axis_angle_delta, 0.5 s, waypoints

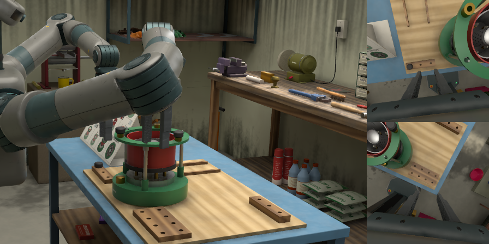R 415 -283 267, 0 0 -100, 30 -95 0, 60. L 425 189 165, 0 -1 -100, 0 -100 1, 42. Base. Camera -115 -1632 646, 40 89 -22, 92 -40 4

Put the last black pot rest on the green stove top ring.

right position: 0.0 0.0 0.0
left position: 0.4 9.4 -10.4; rotation: 0.99 -0.16 0.05 0.5
base: 0.0 0.0 0.0
